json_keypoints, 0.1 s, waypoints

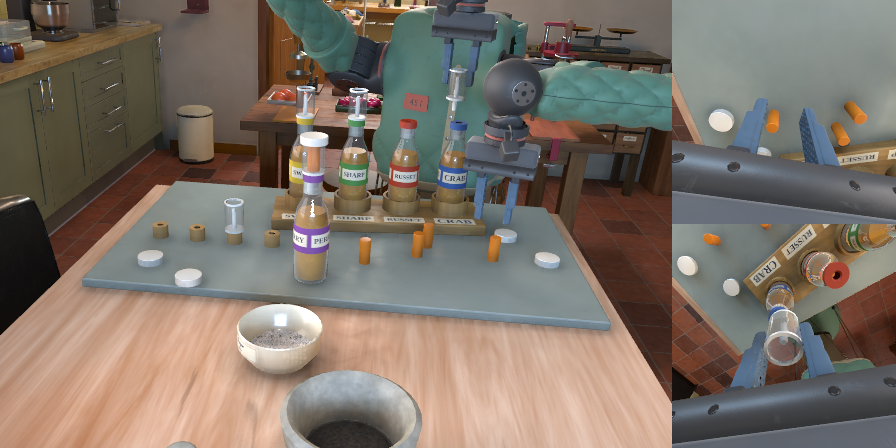R 520 128 1233, 0 -1 -100, -2 -100 1, 34. L 722 252 1056, 0 0 -100, 0 -100 0, 36. Base. Camera 1735 362 1449, -86 -33 -40, -38 93 4
{"right": {"points": [519.3, 129.2, 1353.1, 520.2, 155.2, 1232.9, 519.2, 101.3, 1233.4]}, "left": {"points": [722.3, 251.7, 1175.7, 722.2, 223.7, 1055.7, 722.4, 279.7, 1055.7]}, "base": [0.0, 0.0, 0.000]}

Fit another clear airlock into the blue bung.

{"right": {"points": [509.3, 138.2, 1343.9, 509.9, 161.6, 1223.9, 509.5, 114.8, 1223.9]}, "left": {"points": [722.9, 250.8, 1175.6, 722.8, 222.4, 1055.7, 723.3, 278.4, 1055.5]}}
